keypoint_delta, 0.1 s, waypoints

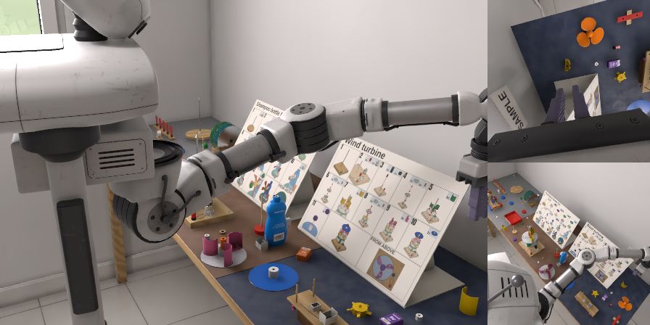R 475 464 941, 0 100 0, -88 0 -48, 15. Base. Camera 698, 0 35 94, 100 0 0

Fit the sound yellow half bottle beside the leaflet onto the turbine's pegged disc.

R505528496501499498500500500 B500500500
